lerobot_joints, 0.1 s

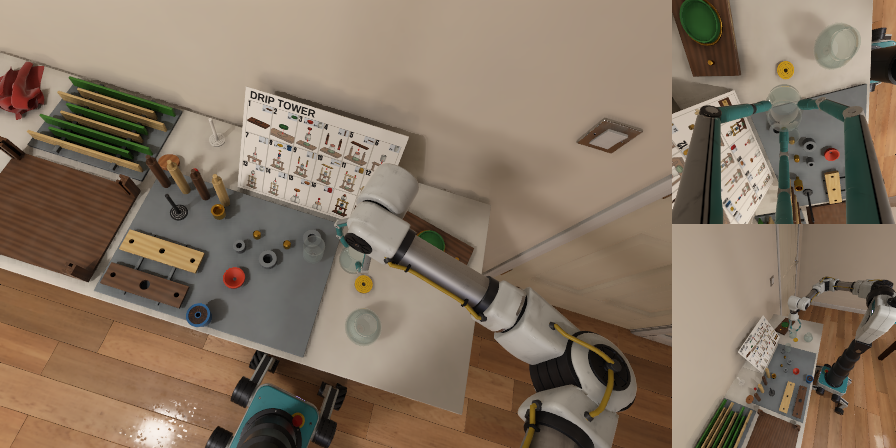R joints 76 25 -87 109 77 -91 -60, 512 7 196, -1 0 -100, -80 60 1, 46, tips 0 -29 199, 26 15 199, -26 15 199. Torso joints 449. Base. Camera 219 24 1001, 38 7 -92, 41 -91 10
{"j1.pos": 75.9, "j2.pos": 24.7, "j3.pos": -87.2, "j4.pos": 108.6, "j5.pos": 76.9, "j6.pos": -91.2, "j7.pos": -59.6, "grip.pos": 26, "thumb_x.pos": 0.0, "thumb_y.pos": -28.6, "thumb_z.pos": 198.7, "index_x.pos": 26.2, "index_y.pos": 14.7, "index_z.pos": 199.0, "middle_x.pos": -25.7, "middle_y.pos": 14.8, "middle_z.pos": 199.1, "t1.pos": 448.9, "forward.pos": 0.0, "left.pos": 0.0, "turn_left.pos": 0.0}

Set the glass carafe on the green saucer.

{"j1.pos": 74.9, "j2.pos": 28.3, "j3.pos": -87.0, "j4.pos": 101.6, "j5.pos": 76.1, "j6.pos": -88.7, "j7.pos": -65.8, "grip.pos": 18, "thumb_x.pos": 0.0, "thumb_y.pos": -17.1, "thumb_z.pos": 195.7, "index_x.pos": 8.9, "index_y.pos": 5.4, "index_z.pos": 193.7, "middle_x.pos": -8.0, "middle_y.pos": 6.5, "middle_z.pos": 194.1, "t1.pos": 448.9, "forward.pos": 0.0, "left.pos": 0.1, "turn_left.pos": 0.0}
